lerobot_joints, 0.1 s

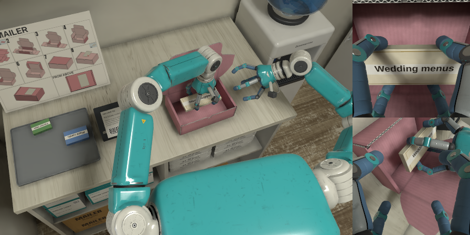R joints 47 61 -24 109 105 -66 16, 473 -179 1015, 19 78 -59, 79 24 56, 92, tips 0 -53 123, 53 0 123, 0 53 123, -53 0 123. L joints 116 14 -103 63 125 -72 27, 489 -44 951, 1 -1 -100, -82 58 -1, 78, tips 0 48 123, 47 0 123, 0 -43 123, -43 0 123. Torso joints 392. Base. Camera -142 220 1901, 51 -13 -85, -22 -98 2
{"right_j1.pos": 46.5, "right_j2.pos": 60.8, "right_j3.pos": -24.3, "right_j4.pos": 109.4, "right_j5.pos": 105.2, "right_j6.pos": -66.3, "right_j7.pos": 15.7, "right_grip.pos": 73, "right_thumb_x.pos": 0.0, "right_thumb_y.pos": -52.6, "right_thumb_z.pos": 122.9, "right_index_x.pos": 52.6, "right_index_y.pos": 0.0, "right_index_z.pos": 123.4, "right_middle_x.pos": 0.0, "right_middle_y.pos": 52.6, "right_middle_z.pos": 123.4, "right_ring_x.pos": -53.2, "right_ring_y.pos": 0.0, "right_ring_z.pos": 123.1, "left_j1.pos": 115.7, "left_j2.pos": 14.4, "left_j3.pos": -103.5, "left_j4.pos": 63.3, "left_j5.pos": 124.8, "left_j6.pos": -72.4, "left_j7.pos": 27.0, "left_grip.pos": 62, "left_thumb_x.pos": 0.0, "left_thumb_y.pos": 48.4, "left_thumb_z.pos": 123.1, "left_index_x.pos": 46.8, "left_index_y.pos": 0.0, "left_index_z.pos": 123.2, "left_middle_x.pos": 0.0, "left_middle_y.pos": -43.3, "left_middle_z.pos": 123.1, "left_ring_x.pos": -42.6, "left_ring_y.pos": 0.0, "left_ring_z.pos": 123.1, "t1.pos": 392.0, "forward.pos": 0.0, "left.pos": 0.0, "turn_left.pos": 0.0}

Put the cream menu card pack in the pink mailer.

{"right_j1.pos": 46.5, "right_j2.pos": 60.8, "right_j3.pos": -24.3, "right_j4.pos": 109.4, "right_j5.pos": 105.2, "right_j6.pos": -66.3, "right_j7.pos": 15.8, "right_grip.pos": 73, "right_thumb_x.pos": 0.0, "right_thumb_y.pos": -52.7, "right_thumb_z.pos": 122.9, "right_index_x.pos": 52.5, "right_index_y.pos": 0.0, "right_index_z.pos": 123.4, "right_middle_x.pos": 0.0, "right_middle_y.pos": 52.5, "right_middle_z.pos": 123.1, "right_ring_x.pos": -53.4, "right_ring_y.pos": 0.0, "right_ring_z.pos": 122.9, "left_j1.pos": 112.3, "left_j2.pos": 12.5, "left_j3.pos": -105.0, "left_j4.pos": 62.8, "left_j5.pos": 122.8, "left_j6.pos": -69.1, "left_j7.pos": 28.0, "left_grip.pos": 50, "left_thumb_x.pos": 0.0, "left_thumb_y.pos": 39.5, "left_thumb_z.pos": 122.4, "left_index_x.pos": 25.0, "left_index_y.pos": 0.0, "left_index_z.pos": 119.3, "left_middle_x.pos": 4.0, "left_middle_y.pos": -24.8, "left_middle_z.pos": 119.7, "left_ring_x.pos": -26.6, "left_ring_y.pos": 0.0, "left_ring_z.pos": 120.1, "t1.pos": 391.9, "forward.pos": -0.1, "left.pos": 0.0, "turn_left.pos": 0.0}
